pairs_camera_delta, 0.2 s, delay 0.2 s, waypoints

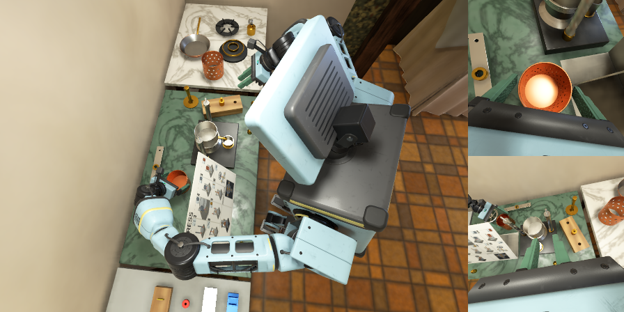R 29 -287 819, -67 27 70, 2 -93 38, 27. L -267 112 988, 32 -20 93, 87 46 -20, 108. Base. Camera 1801, 0 -37 -93

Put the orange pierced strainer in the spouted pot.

R: position x=+0 y=+0 z=+0 | L: position x=+0 y=+1 z=+2 rotation rx=-0.1 ry=-0.3 rz=-0.2 grip=-7 | base forward=+0 left=+0 turn_left=-0.1
